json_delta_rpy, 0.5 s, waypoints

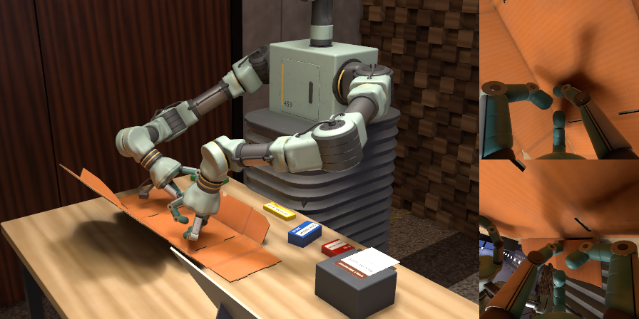R 435 -48 33, -41 64 -65, -89 -43 14, 10, tips 0 -1 147, 17 9 108, -16 10 109. L 534 75 14, 21 -33 -92, -98 -2 -22, 12, tips 0 -3 144, 16 -10 108, -17 -10 109. Base. Camera 1166 1147 657, -56 -76 -34, -80 60 -1

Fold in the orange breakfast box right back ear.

{"right": {"position": {"x": 31.5, "y": -51.8, "z": 24.7}, "rotation": {"roll": -0.1, "pitch": 0.5, "yaw": -13.7}, "thumb": {"thumb_x": 0.0, "thumb_y": 1.0, "thumb_z": -1.0}, "index": {"index_x": 0.1, "index_y": 0.0, "index_z": -0.1}, "middle": {"middle_x": 0.0, "middle_y": -0.8, "middle_z": 0.6}}, "left": {"position": {"x": -6.3, "y": 1.1, "z": -16.6}, "rotation": {"roll": 0.5, "pitch": 1.7, "yaw": -0.1}, "grip": 0.23, "thumb": {"thumb_x": 0.0, "thumb_y": 38.9, "thumb_z": 12.9}, "index": {"index_x": -0.1, "index_y": 0.1, "index_z": -0.2}, "middle": {"middle_x": 0.1, "middle_y": 0.1, "middle_z": -0.2}}, "base": {"forward": -0.2, "left": 0.0, "turn_left": 0.0}}
